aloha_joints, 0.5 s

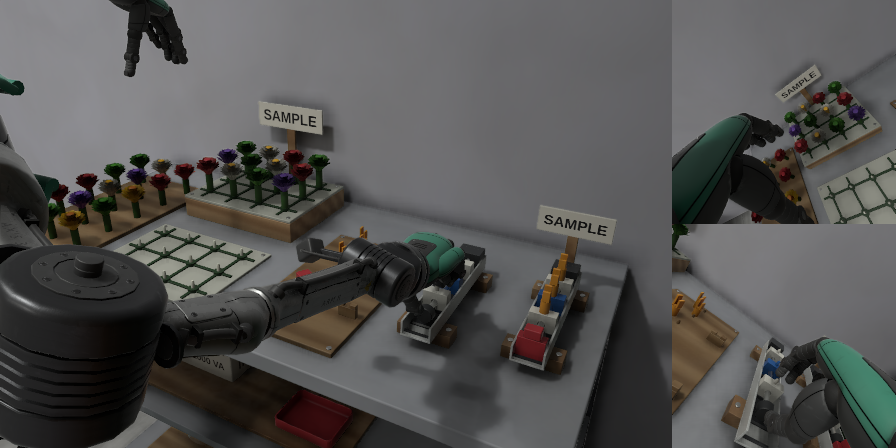R joints 106 118 -116 110 92 -10 -13, 430 -551 78, 46 -3 -89, 89 -6 46, 42, tips 15 18 124, 24 75 126, 6 75 126, -10 40 66, -22 39 59. L joints 119 15 -79 92 75 -97 75, 494 -55 336, 0 0 -100, -100 0 0, 96, tips 15 12 123, 21 -106 124, 4 -106 125, -13 -107 122, -28 -104 102. Torso joints 231. Base. Camera -249 -764 514, 80 41 -43, 46 -89 -1
[2.075, 0.259, -1.379, 1.606, 1.302, -1.695, 1.306, 1.00, 0.015, 0.012, 0.123, 0.021, -0.106, 0.124, 0.004, -0.106, 0.125, -0.013, -0.107, 0.122, -0.028, -0.104, 0.102, 1.849, 2.066, -2.020, 1.920, 1.603, -0.166, -0.231, 0.43, 0.015, 0.018, 0.124, 0.024, 0.075, 0.126, 0.006, 0.075, 0.126, -0.010, 0.040, 0.066, -0.022, 0.039, 0.059, 0.231, 0.000, 0.000, 0.000]

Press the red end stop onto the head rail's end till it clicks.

[2.060, 0.260, -1.374, 1.609, 1.291, -1.697, 1.305, 1.00, 0.015, 0.012, 0.123, 0.021, -0.106, 0.124, 0.004, -0.106, 0.125, -0.013, -0.107, 0.122, -0.028, -0.104, 0.102, 1.998, 2.056, -2.057, 2.156, 0.812, -0.570, 0.676, 0.44, 0.015, 0.018, 0.124, 0.024, 0.075, 0.126, 0.006, 0.075, 0.126, -0.010, 0.040, 0.066, -0.021, 0.039, 0.059, 0.233, 0.000, 0.000, 0.000]
